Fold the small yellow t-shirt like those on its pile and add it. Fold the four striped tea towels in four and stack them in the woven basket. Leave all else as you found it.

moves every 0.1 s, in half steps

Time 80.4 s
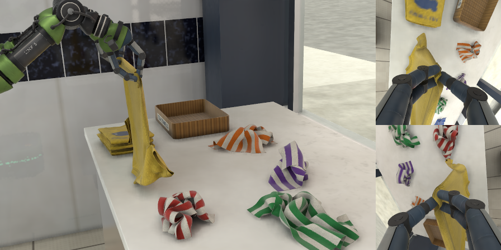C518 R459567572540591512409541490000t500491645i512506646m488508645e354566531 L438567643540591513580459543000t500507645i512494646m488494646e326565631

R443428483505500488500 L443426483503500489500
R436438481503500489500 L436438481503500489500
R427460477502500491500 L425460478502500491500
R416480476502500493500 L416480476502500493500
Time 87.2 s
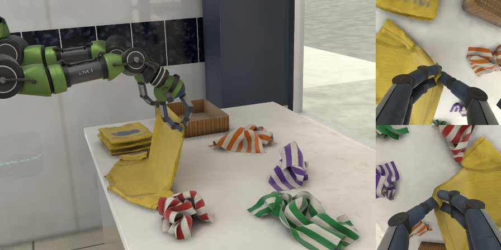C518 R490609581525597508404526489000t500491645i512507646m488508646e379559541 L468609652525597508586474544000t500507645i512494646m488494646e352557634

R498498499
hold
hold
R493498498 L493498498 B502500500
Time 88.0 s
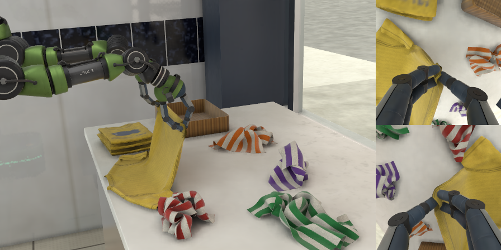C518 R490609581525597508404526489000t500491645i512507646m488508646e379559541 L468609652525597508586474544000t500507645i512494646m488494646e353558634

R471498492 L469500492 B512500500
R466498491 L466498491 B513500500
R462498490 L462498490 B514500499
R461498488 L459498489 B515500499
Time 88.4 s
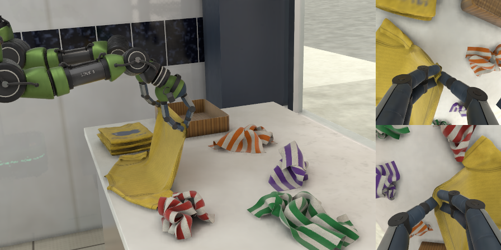C518 R491609581525597508404526489000t500491645i512507646m488508646e380561541 L469609652525597508586474544000t500507645i512494646m488494646e353560635

R459498487 L457498487 B516500500
R457498487 L457498487 B517500500
R457500487 L457500487 B517500500
R457498487 L457498487 B516500500
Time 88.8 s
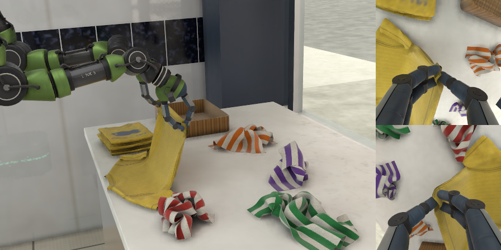C518 R491609581525597508404526489000t500491645i512507646m488508646e381563541 L469609652525597508586474544000t500507645i512494646m488494646e353562637

R457500487 L455500488 B516500500
R457498487 L457498487 B515500499
R459498489 L459498489 B514500499
R464498489 L464498489 B513500500
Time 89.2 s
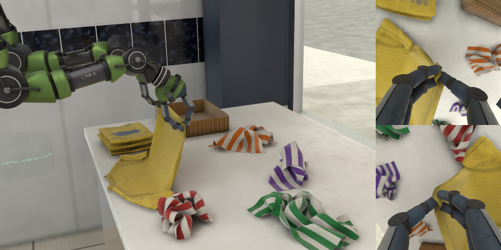C518 R491609581525597508404526489000t500491645i512507646m488508646e381565540 L469610652525597508586474544000t500507645i512494646m488494646e353564638

R468498490 L466498491 B512500500
R471498492 L471498494 B510500500
R475498493 L476498494 B508500500
R479498493 L480498495 B506500500
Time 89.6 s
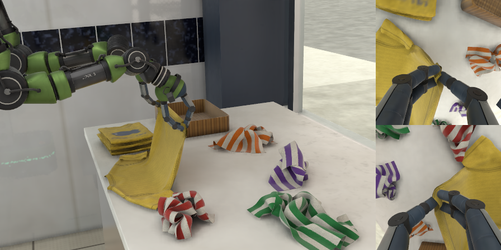C518 R491609581525597508404526489000t500491645i512507646m488508646e381566540 L469609652525597508586475544000t500507645i512494646m488494646e353565639

R484500496 L484498496 B504500500
L489498497
R493498498
R493498498 L493498498 B501500500
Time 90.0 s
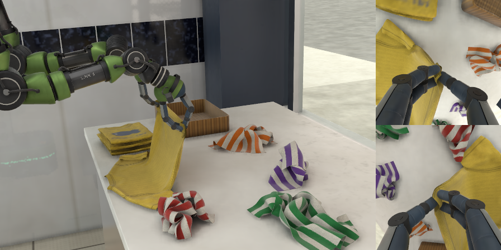C518 R490609581525597508404526489000t500491645i512507646m488508646e380566539 L468609652525597508586474544000t500507645i512494646m488494646e352565639

R493498498 L493500498 B502500500
R493498498 L491500498 B503500500
R491500498 L491500498 B504500500
R486500496 L487498497 B505500500
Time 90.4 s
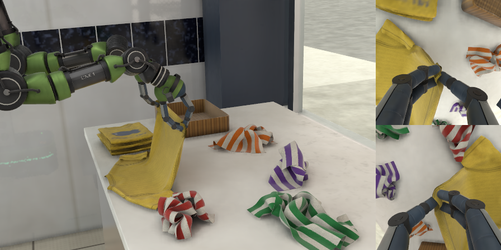C518 R490609581525597508404526489000t500491645i512507646m488508646e381566539 L468609652525597508586474544000t500507645i512494646m488494646e352565640

R482500495 L484498496 B506500499
R480498495 L480498495500498500500 B507500499
R479496493 L477498494 B508500500
R479498493 L477500492 B508500500
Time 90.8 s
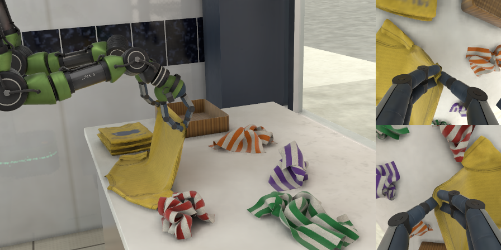C518 R491609581525597508404526489000t500491645i512507646m488508646e381566539 L468609652525597508586474545000t500507645i512494646m488494646e353566640

R477500494 L477500492 B509500500
R475500493 L475498493 B509500500
R473498493 L473498493 B510500500
R473498491 L471498494 B510500500
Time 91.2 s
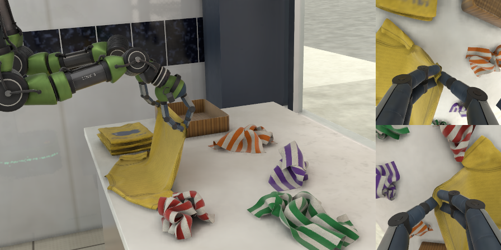C518 R491609581525597508404526489000t500491645i512507646m488508646e381567539 L468609652525597508586475545000t500507645i512494646m488494646e353566641

R471498492 L471498492 B511500500
R471498492 L469500492 B511500500
R471498492 L469500492 B511500500
R471498492 L471498492 B511500500
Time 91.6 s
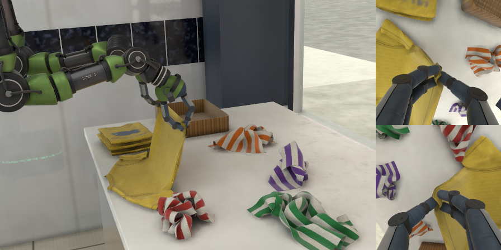C518 R491609581525597507404526489000t500491645i512507646m488508646e382567539 L468609653525597508586475545000t500507645i512494646m488494646e353567643

R468500490 L468500490 B511500499
R468498490 L470498490 B511500499
R468500490 L469500492 B511500500
R471498492 L469498492 B511500500
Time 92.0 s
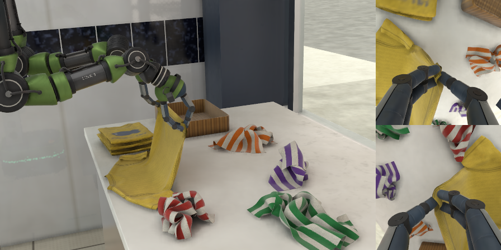C518 R491609581525597508404526489000t500491645i512507646m488508646e382567538 L468609652525597508586474545000t500507645i512494646m488494646e353567644

R473498491 L471498494 B511500500
R473498493 L473500491 B510500500
R475498493 L473500493 B510500500
R473500493500498500500 L475498493 B509500500
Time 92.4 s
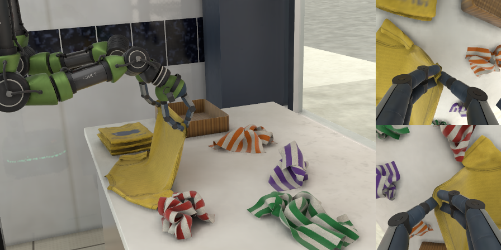C518 R491609581525597508404526489000t500491645i512507646m488508646e382567537 L469609652525597508586475545000t500507645i512494646m488494646e353567646

R475500493 L475498493 B508500500
R477500494 L477498494 B507500500
R479498493 L479498493 B507500500
R482498495 L482498495 B506500500
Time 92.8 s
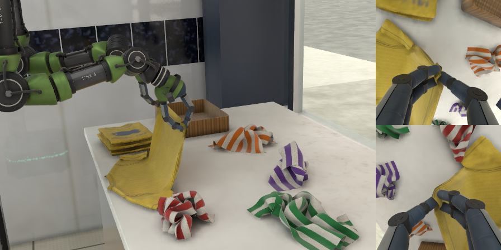C518 R491609581525597508404526488000t500491645i512507646m488508646e382566537 L468609652525597508586474545000t500507645i512494646m488494646e353567647

R484498496 L484500496 B505500499
R486498496 L487500497 B504500499
R489498497 L489498497 B504500500
R491498496 L491498496
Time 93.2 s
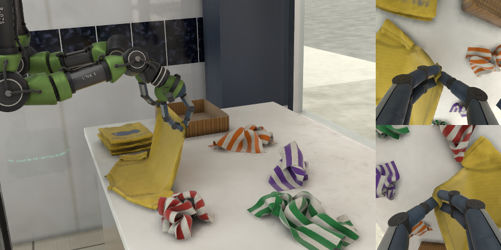C518 R490609581525597508404525489000t500491645i512507646m488508646e382566536 L468609652525597508586475545000t500507645i512494646m488494646e353567648

L493498498
hold
R496498499
hold
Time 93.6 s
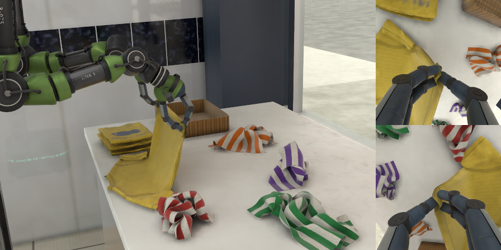C518 R490609581525597508404526489000t500491645i512507646m488508646e382566536 L468609652525597508586475545000t500507645i512494646m488494646e353567648

hold
hold
hold
hold
hold
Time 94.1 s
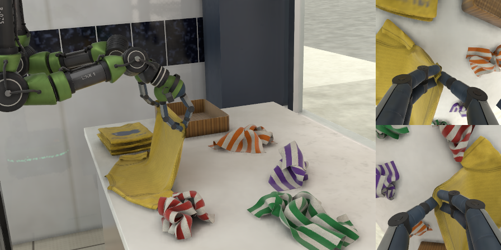C518 R490609581525597508404525489000t500491645i512507646m488508646e382566536 L468609652525597508586475545000t500507645i512494646m488494646e353567648

hold
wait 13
Re502512501 Le502512499
R498496499e502520501 Le502520499
Re504532501 L498496501e504532499
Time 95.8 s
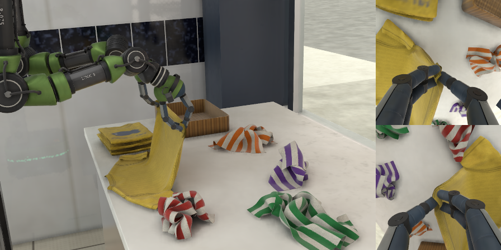C518 R490609581525597508404525489000t500491645i512507646m488508646e382567536 L468610652525597508586475545000t500507645i512494646m488494646e353568648

Re505538503 Le506538500
Re507544504 Le508544500
R498498501e509550504 Le510548499
Re510554506 Le512554499
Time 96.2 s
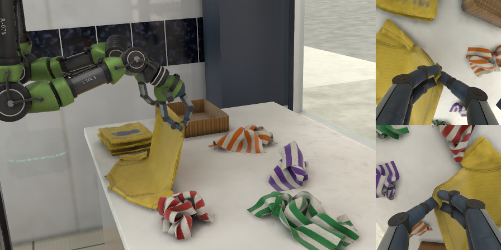C518 R490609581525597508404526489000t500491645i512507646m488508646e383574537 L468609652525597508586474545000t500507645i512494646m488494646e354574648

Re512558507 L498498499e514556498
Re514560506 Le516558498
Re517560508 Le516560499
Re517560510 Le518560499
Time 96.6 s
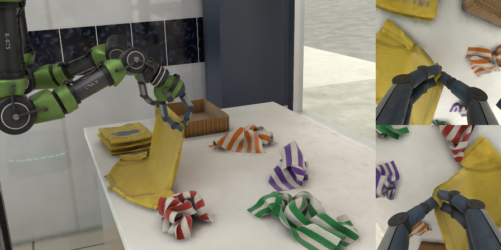C518 R490609581525597508404526489000t500491645i512507646m488508646e385583537 L468609652525597508586474545000t500507645i512494646m488494646e356583648

Re519560509 Le520558498
Re519556509 Le522554498
R498500499e519550509 Le520550498
Re517544508 L498500501e518542499
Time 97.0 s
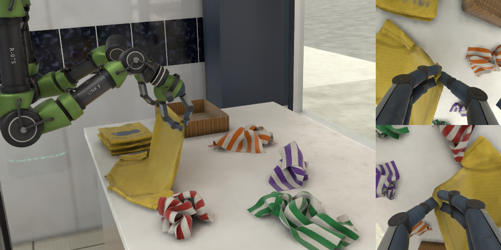C518 R490609581525597508404526489000t500491645i512507646m488508646e387591539 L468609652525597508586474545000t500507645i512494646m488494646e359592647

Re515536508 Le516534498
R498500501 L498500501
Re509518504 Le510518499
hold
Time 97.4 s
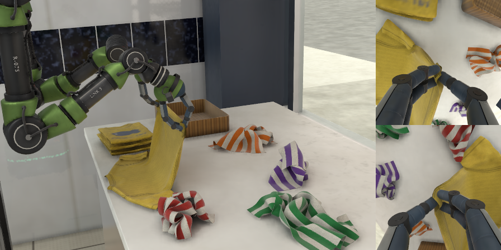C518 R490609581525597508404525489000t500491645i512507646m488508646e389596540 L468609652525597508586475545000t500507645i512494646m488494646e361596647

hold
hold
hold
hold
R509514504499500502500 L509514504499500502500
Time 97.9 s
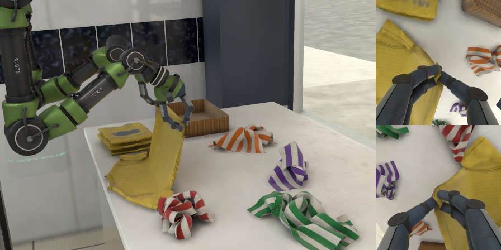C518 R490609581525597508404525489000t500491645i512507646m488508646e389597540 L468609652525597508586475545000t500507645i512494646m488494646e361597647

R521526507499500504500 L521528509499500504500
R530538510498500507500 L530538512498500507500
R535542513498500507500 L535542513
R535544515498500507500 L535542515497500505500
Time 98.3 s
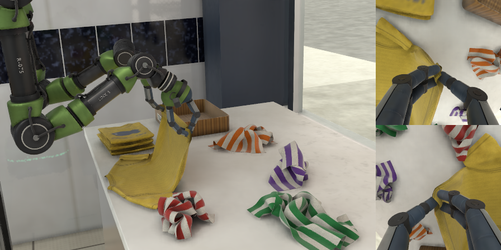C518 R495615583521597507403522488000t500491645i512507646m488508646e393597542 L472615654521597507587478545000t500507645i512494646m488494646e365597647

R535544515498500507500 L533544515498500507500
R533544514 L533544515498500507500
R533544514497500505500 L533544514498500507500
R533544514498500507500 L535544513498500507500
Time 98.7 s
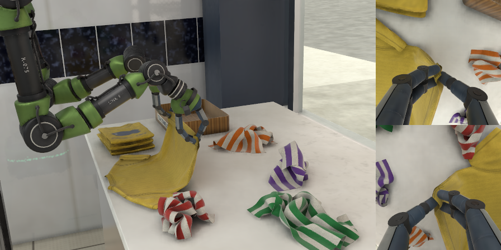C518 R500622585518598505402518488000t500491645i512507646m488508646e398597544 L478622656517598506587482545000t500507645i512494646m488494646e370596647

R535542513498500507500 L535542515
R535544513498500507500 L535544515497500505500
R535542513498500507500 L535544515498500507500
R535544513498500507500 L533544514498500507500
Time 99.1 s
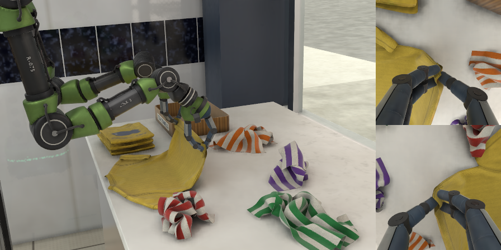C518 R506629587514599504402514488000t500492645i512507646m488508646e404596547 L484629658514599504588486545000t500507645i512494646m488494646e375596647

R535544513498500507500 L533544514498500507500
R532546512498500509500 L532544512498500509500
R532546512498500509500 L532546512496500509500
R532546512498500509500 L532546512496500509500
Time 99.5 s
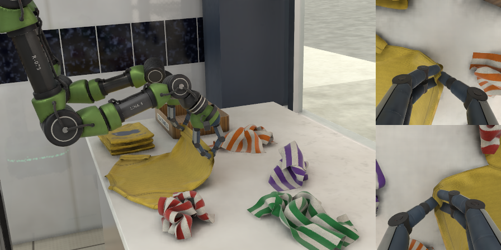C518 R511636589509600503401509488000t500492645i512507646m488508646e410595549 L489637660509600503589491545000t500507645i512494646m488494646e382594648

R532546512496500509500 L532546512496500509500
R532546512496500509500 L532546512496500509500
R530546512496500509500 L530546512498500509500
R532546512498500509500 L530546512498500509500
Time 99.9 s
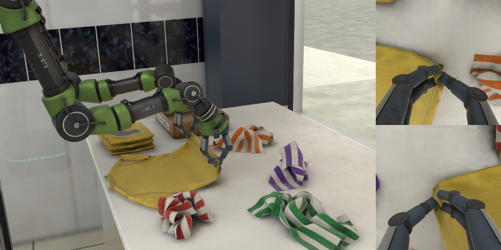C518 R517644591504600501401504488000t500492645i512507646m488508646e417593552 L494644662503600501589496545000t500507644i512494646m488494646e389592649

R532544512498500507500 L530546512498500509500
R532546510498500507500 L530546512
R530546510 L532546510
R530546510 L532546510498500501500
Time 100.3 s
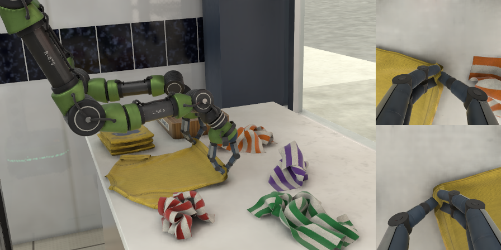C518 R522651593500600500401500488000t500492645i512507646m488508646e424591555 L499652664500600501589500545000t500507644i512494646m488494646e397590650

R527544509 L527544509
R521532507 L521530507
hold
L502506501
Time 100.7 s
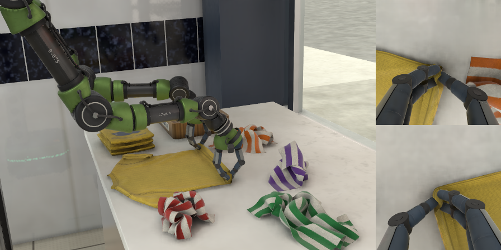C518 R525657594499600500401499488000t500492645i512507646m488508646e429588557 L503657665500600500589500545000t500507644i512494646m488494646e402587650

hold
hold
hold
R500500500t500523487i500482491m500484492 L501498502i500518491m500518491
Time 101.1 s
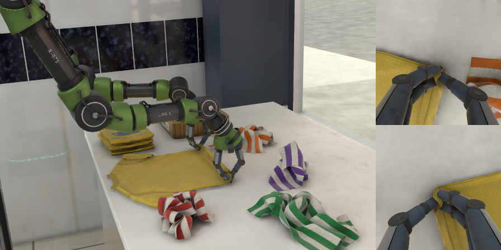C518 R525657594500600500401500488000t500492645i512507646m488508646e429588557 L503657665500600500589500545000t500507644i512494646m488494646e402587650

R504498501t500514492i500491494m500491495 L503498503t500487493i500509495m500509495
R504498501t500496499i500506499m500506500 L505498503t500505499i500493499m500493499
R507498502t500483501i500517500m500516501 L507498502t500518501i500482501m500482501
R505498503t500480501i500519501m500518501 L507496502t500521502i500480501m500481501
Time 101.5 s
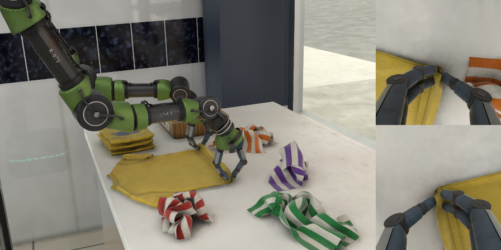C518 R526657594500600500401500488015t500483645i512516646m488516646e430588558 L504657665500600500589500545014t500516645i512485646m488484646e402587650

R505496503 L507496502500498500500t500518501m500484501
R505496503t500493500i500507500m500506500 L505496503t500507500i500493500m500493500
R504498501t500499500 L505496503m500498500
R504498501 L505496503t500499500
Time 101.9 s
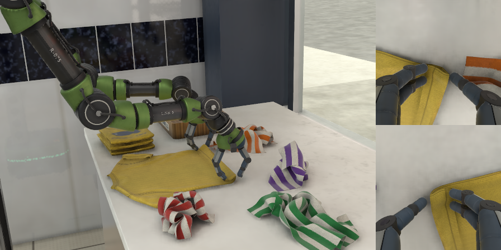C518 R527656594500600500401500488036t500473645i512526646m488526646e431587558 L505656666500600500589500546036t500527645i512474647m488474647e404586651

R504498501i500499500 L507498502m500501500
R507498502 L507498502
L507498502
R505498503
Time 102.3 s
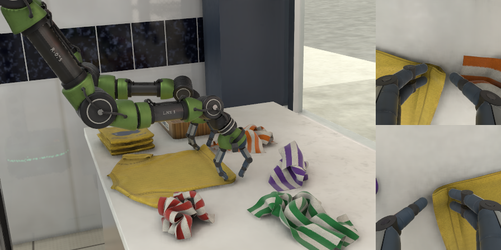C518 R528656595500600500401500488035t500473645i512525646m488526646e432587559 L506656666500600500589500546035t500527645i512474647m488475647e405585651

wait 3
R498498499
hold
L498498501
hold
hold
R496498499 L496496501
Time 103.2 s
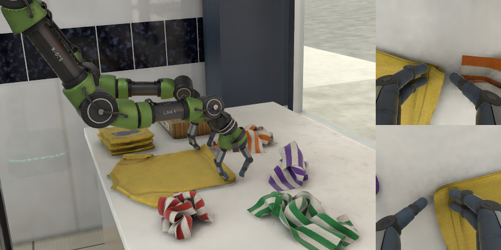C518 R529656595500600500401500488035t500473645i512525646m488526646e433587559 L507656666500600500589500546035t500527645i512474647m488475647e406585651

hold
hold
hold
hold
R496496499503500489500 L497496497505500488500
